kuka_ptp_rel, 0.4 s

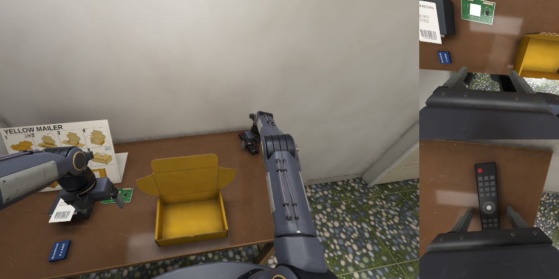R joints 7 78 -30 31 18 57 -31, 723 -330 21, 23 5 -97, 20 -98 0, 80. L joints -28 8 -37 119 -19 53 3, 354 283 213, 0 0 -100, 0 -100 0, 100. Torso joints 569. Base. Camera 55 -11 766, 70 -10 -71, -13 -99 0

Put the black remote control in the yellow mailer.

R: PTP_REL {A1 0.24, A2 0.59, A3 0.01, A4 -0.84, A5 -0.05, A6 0.31, A7 0.19}
R: GRIP(75.6)
